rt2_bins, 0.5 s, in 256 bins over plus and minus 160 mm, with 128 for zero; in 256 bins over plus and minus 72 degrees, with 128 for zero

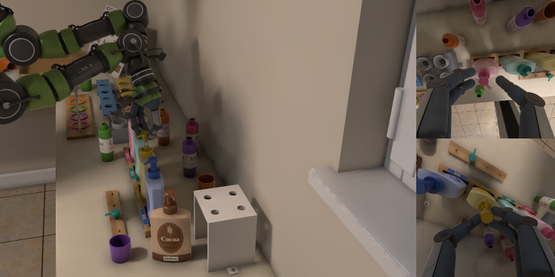R 594 -64 216, -5 8 -100, -52 85 9, 11, tips 0 -14 144, 12 18 147, -12 10 145. L 619 165 241, 4 -1 -100, -21 -98 0, 35, tips 0 27 145, 12 -26 146, -12 -26 147. Base. Camera 431 -1274 812, 24 86 -45, 96 -27 0

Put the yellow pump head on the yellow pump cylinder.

0 127 128 113 129 128 129 255 128 128 128 128 128 128 128 128 128 128 128 128 128 128 128 183 128 128 128 128 128 128 128 128 128 128 128 128
